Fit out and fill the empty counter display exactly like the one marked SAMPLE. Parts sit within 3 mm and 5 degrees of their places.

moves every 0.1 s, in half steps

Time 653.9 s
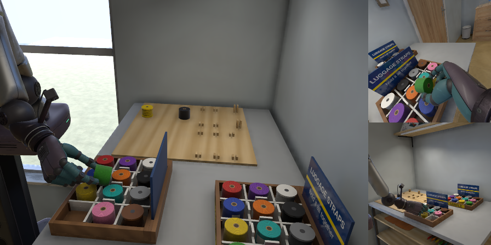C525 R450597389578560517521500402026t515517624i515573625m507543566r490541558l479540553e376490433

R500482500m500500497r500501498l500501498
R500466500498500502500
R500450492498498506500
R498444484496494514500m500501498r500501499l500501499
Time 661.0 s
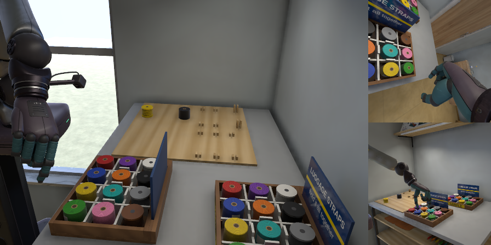C525 R428579369473595482565505424030t515516624i515578625m506544574r490541565l479539559e378484460

R432452505
R442468505
R454482503
R468494500
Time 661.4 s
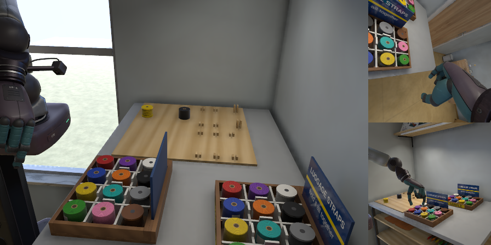C525 R418573369473595482565505424030t515516624i515578625m506544574r490541566l479539559e371484466

hold
hold
R496500500
hold
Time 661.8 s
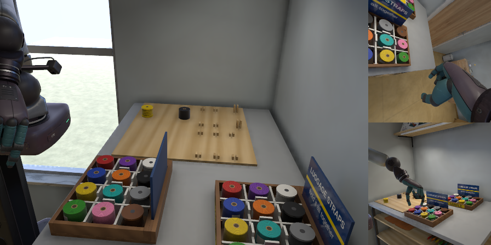C525 R416573369473595483565505424030t515516624i515578625m506544574r490541566l479539559e370484466

hold
hold
hold
hold
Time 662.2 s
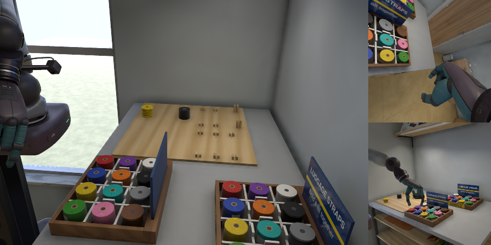C525 R416573370472595483565505424030t515516624i515578625m506544574r490541566l479539559e370484466

hold
hold
hold
hold
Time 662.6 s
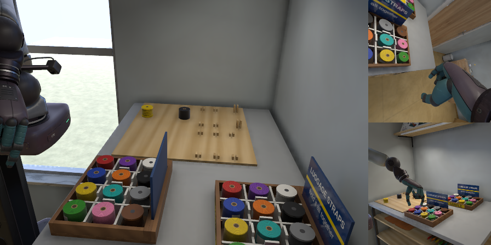C525 R416573370472595483565505424030t515516624i515578625m506544574r490541566l479539559e370484466

done
